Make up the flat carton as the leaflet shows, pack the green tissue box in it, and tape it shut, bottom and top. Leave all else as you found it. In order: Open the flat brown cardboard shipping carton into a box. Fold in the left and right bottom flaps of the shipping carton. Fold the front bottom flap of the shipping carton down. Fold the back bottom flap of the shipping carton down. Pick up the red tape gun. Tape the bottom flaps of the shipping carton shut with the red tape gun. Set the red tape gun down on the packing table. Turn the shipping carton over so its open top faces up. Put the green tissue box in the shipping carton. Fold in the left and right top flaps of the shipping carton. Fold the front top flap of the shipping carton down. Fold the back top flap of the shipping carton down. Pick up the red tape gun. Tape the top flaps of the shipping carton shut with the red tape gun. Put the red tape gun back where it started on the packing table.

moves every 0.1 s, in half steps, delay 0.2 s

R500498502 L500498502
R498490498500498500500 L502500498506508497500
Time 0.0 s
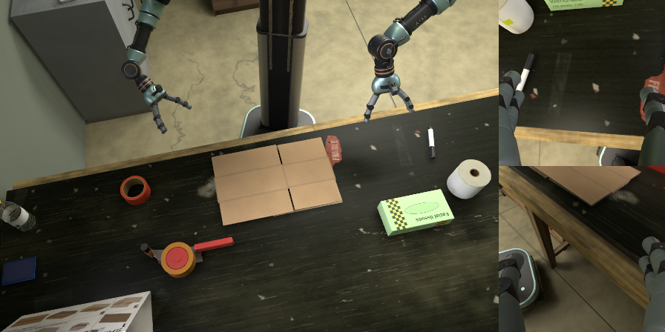C561 R418809469563556446443486419126t500425646i512574647m488574647e413734559 L609780444523587456403517484126t500575645i512426647m488426647e652688507

R495480493 L507502491515518491500
R493472489500496500500 L507502485519526488500
R493470489500494500500 L501500484521530490500
R495468490498494502500 L497500486521532492500
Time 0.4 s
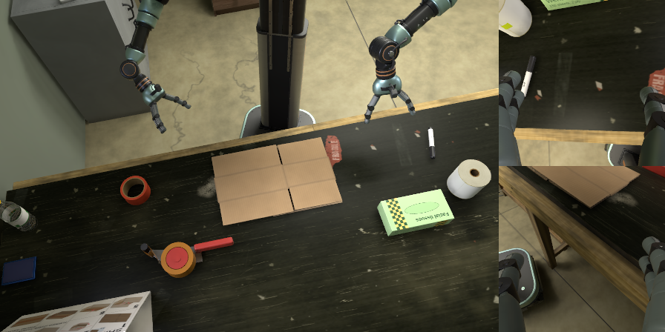C561 R417806467564556447444486418126t500425646i512574647m488574647e411733559 L610781442523589461403523497126t500575645i512426647m488426647e651691508

R493470491498494502500 L491500487520532496500
R495470491500494500500 L487500489520532500500
R495468491500494500500 L481498486518534502500
R495468493500494500500 L479496486516536503500
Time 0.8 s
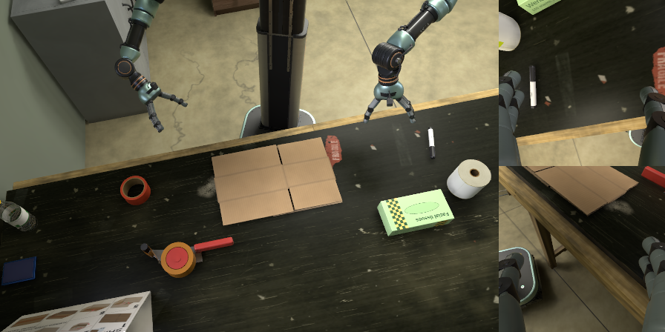C561 R416800465566556450448485416126t500425646i512574647m488574647e408730558 L608781439518594471406525523126t500575645i512426647m488426647e649697509

R495466491500494500500 L475496488516536505500
R497466492500494502500 L473494488513536507500
R497466494500494502500 L469492487511536509500
R496468496500494502500 L471490487509536511500
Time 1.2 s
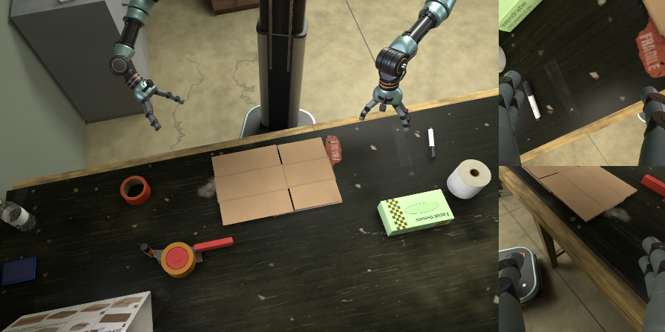C561 R415793463568557453452485413126t500425646i512574647m488574647e404728557 L603781436507597478415517549126t500575645i512426647m488426647e646705509

R499466494502494500500 L467488487507536513500
R498466496502494500500 L465486487505536512500
R498468496502494502500 L465486487505536512500
R500468498500494502500 L465484487503536514500
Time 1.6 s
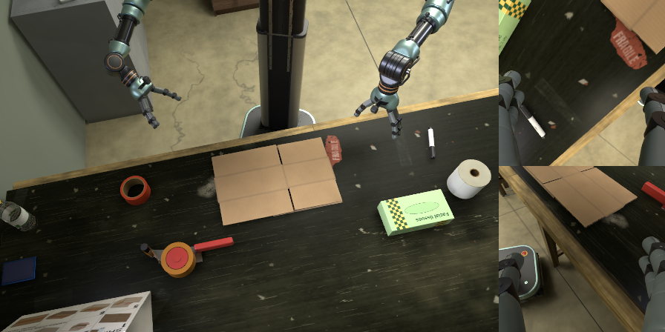C561 R414786462569558456456485411126t500425646i512574647m488574647e401725556 L595779433494599484429507570126t500575645i512426647m488426647e643710507

R498466498502494502500 L463482487501536514500
R500466498502494502500 L463480487499536516500
R500466498502492502500 L463478489497536516500
R502466500502492502500 L465476489495534516500
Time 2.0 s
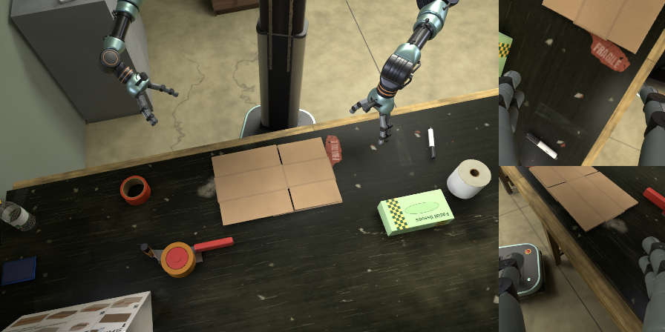C561 R414780461570560460460486409126t500425646i512574647m488574647e398721556 L587775430480597489450500587126t500575645i512426647m488426647e640715505

R502466500502494504500 L463476489495534516500
R502466502504494504500 L463474489495534516500
R502466502504492504500 L463472487492534517500
R502466500504492502500 L465470487490534517500
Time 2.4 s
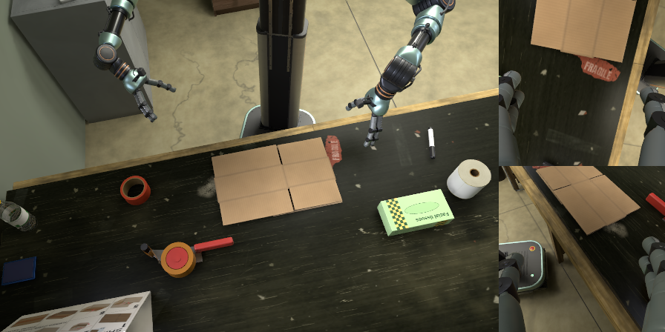C561 R414773460570562465465487407126t500425646i512574647m488574647e395717555 L579770427467594492474499597126t500575645i512426647m488426647e637719502

R504466502504492502500 L465470489488534517500
R504466504504492504500 L467470491488532517500
R503466506503492506500 L467468491486532517500
R505466509503492506500 L465464491486532517500
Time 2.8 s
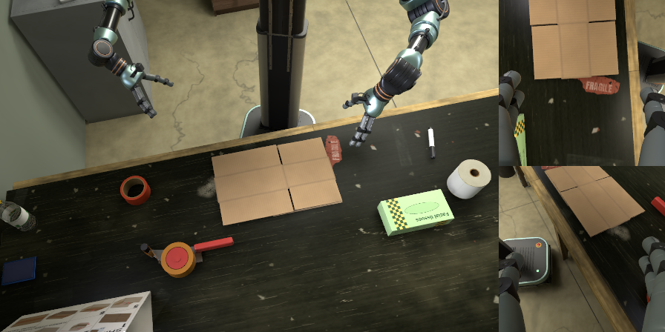C561 R415766461570565471471489405126t500425646i512574647m488574647e392714554 L571764424454589495498504600126t500575645i512426647m488426647e633721498

R505466509506494505500 L465464491484532519500
R503466506506494505500 L469466491484530519500
R503466506503492506500 L470464493484530517500
R505470510503492506500 L470462493482530516500
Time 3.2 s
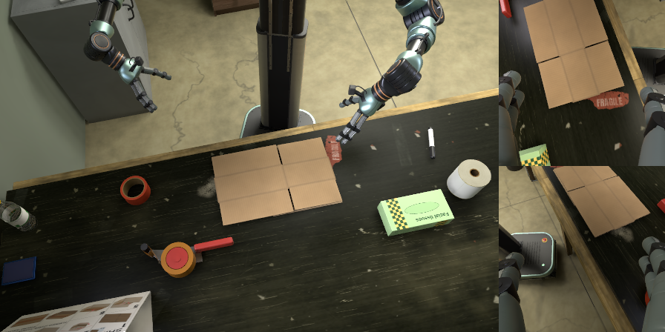C561 R415759462569569477476491403126t500425646i512574647m488574647e388709553 L563757422442581498520516597126t500575645i512426647m488426647e630724495

R507470513505494507500 L470462493482530518500
R507472513505494507500 L470460493482528518500
R507472513505494507500 L472458495480528518500
R505472512505492507500 L474458498478528518500
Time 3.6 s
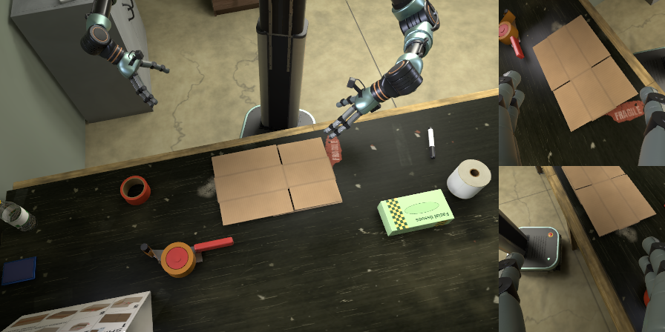C561 R416754464566573483482493402126t500425646i512574647m488574647e386703553 L556749421432573502537532587126t500575645i512426647m488426647e626726490

R505470512507492507500 L474458496478528518500
R503478510 L480470496485520515500
R503488506502498502500
R502496504 L500496502
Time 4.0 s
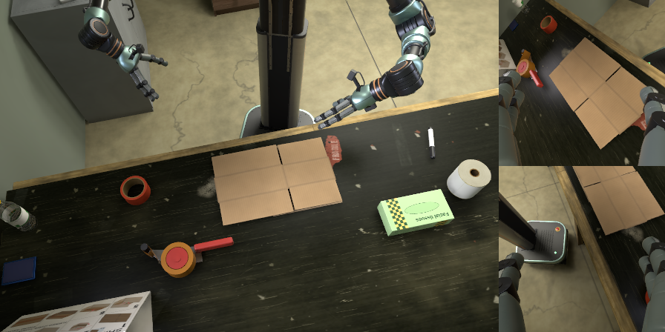C561 R417748466563577489486497401126t500425646i512574647m488574647e384700552 L551741419424565506547549574126t500575645i512426647m488426647e623727487

hold
hold
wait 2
R502496504 L504498504
hold
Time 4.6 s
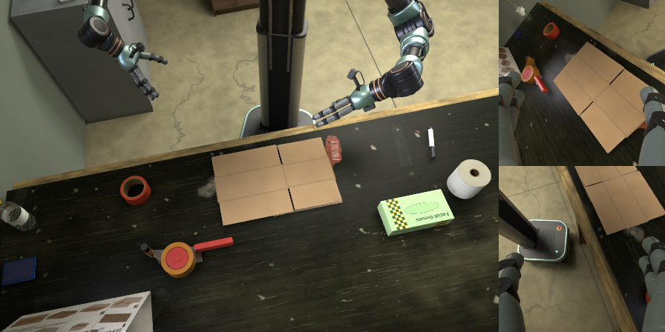C561 R417748466563577489487497401126t500425646i512574647m488574647e384699552 L551740419424564506547549573126t500575645i512426647m488426647e623727486

hold
hold
R502498502
B500500501
B503498510
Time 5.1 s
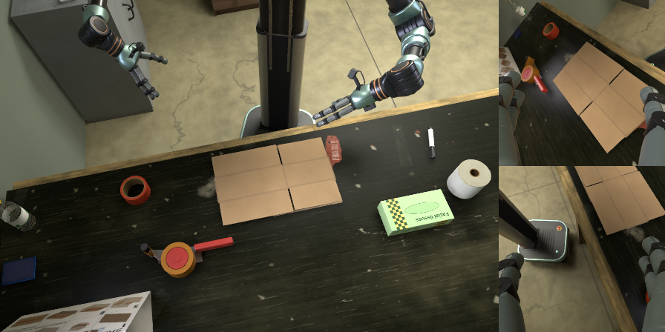C561 R417748466563577489487497401126t500425646i512574647m488574647e383699552 L551740420424564506547549573126t500575645i512426647m488426647e623727487

B508495525
B513492543
B517489555
B520488564
